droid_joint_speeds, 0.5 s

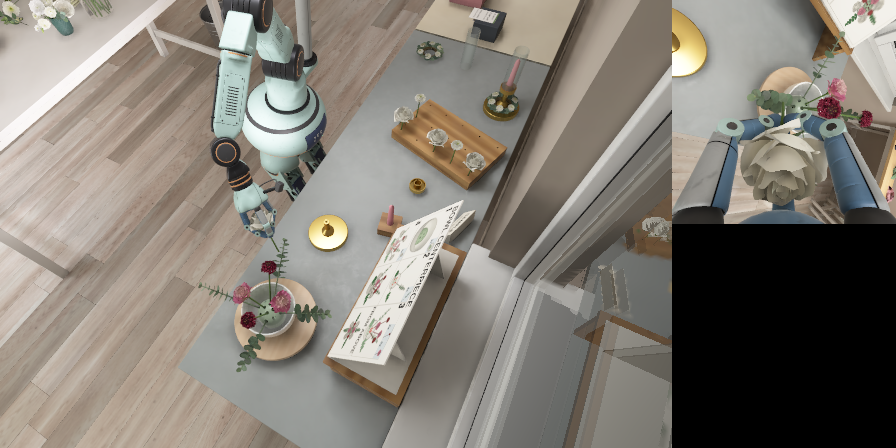R joints 73 25 105 63 35 -35, 270 -536 249, 54 -30 -79, -4 -94 33, 3, tips 0 -10 143, 8 3 143, -9 3 143. Torso joints 303. Base. Camera 760 -884 1236, -30 40 -87, 87 49 -7

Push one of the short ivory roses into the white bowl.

[0.20, 0.53, -0.41, 0.46, 0.15, -0.50, 1.00, 0.000, 0.000, 0.000, 0.000, 0.000, 0.000, 0.000, 0.000, 0.000, 0.000, 0.000, 0.000, 0.000]
